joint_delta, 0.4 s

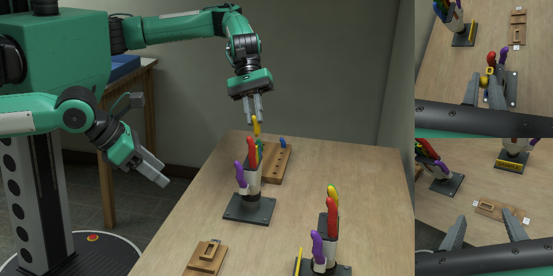R joints 87 65 -84 105 -86 49 -6, 662 -281 1007, 50 49 -71, 70 -71 0, 58. L joints 100 34 -98 92 -88 44 -23, 720 42 1031, 43 -54 -73, -90 -23 -37, 15. Torso joints 582. Base. Camera 1161 -931 1431, -47 79 -39, 86 51 1

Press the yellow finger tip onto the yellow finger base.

R500500500500500500501500 L496459494478468491534485 B500500500
